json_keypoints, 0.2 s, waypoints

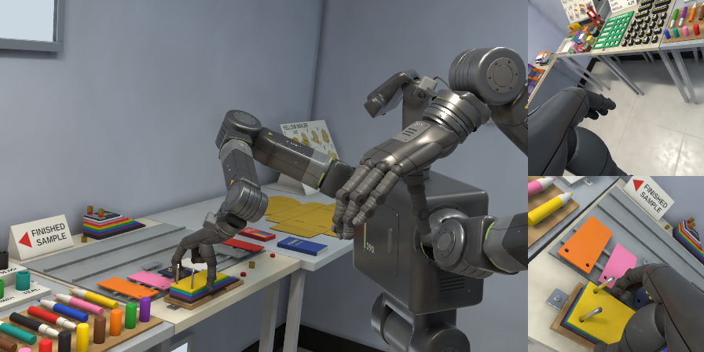R 461 -142 44, 0 -1 -100, 66 -75 0, 62, tips 15 8 124, 24 85 125, 6 85 125, -10 41 61, -21 40 54. L 382 494 354, 0 0 -100, -100 0 0, 96, tips 15 12 123, 21 -106 124, 4 -106 125, -13 -107 122, -28 -104 102. Base. Camera 788 1195 556, -32 -93 -19, -95 31 10
{"right": {"points": [460.7, -141.7, 164.5, 433.4, -111.6, 44.3, 488.0, -173.1, 44.6], "thumb": [14.7, 7.5, 124.5], "index": [23.9, 84.7, 125.3], "middle": [6.0, 84.9, 125.3], "ring": [-9.6, 41.1, 60.8], "little": [-21.4, 39.6, 54.1]}, "left": {"points": [381.7, 494.7, 473.8, 323.6, 494.4, 353.9, 439.6, 494.5, 353.8], "thumb": [15.0, 12.0, 123.1], "index": [21.1, -105.6, 124.2], "middle": [4.0, -106.2, 125.3], "ring": [-12.6, -106.9, 121.5], "little": [-28.2, -104.4, 102.2]}, "base": [0.0, 0.0, 0.000]}

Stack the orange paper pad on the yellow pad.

{"right": {"points": [462.0, -142.4, 183.4, 433.3, -113.9, 63.2, 490.7, -172.4, 63.6], "thumb": [14.8, 7.8, 124.5], "index": [23.9, 84.3, 125.3], "middle": [6.0, 84.6, 125.3], "ring": [-9.6, 40.7, 62.4], "little": [-21.6, 39.3, 57.7]}, "left": {"points": [381.8, 494.6, 473.8, 323.7, 494.4, 353.8, 439.7, 494.4, 353.8]}}
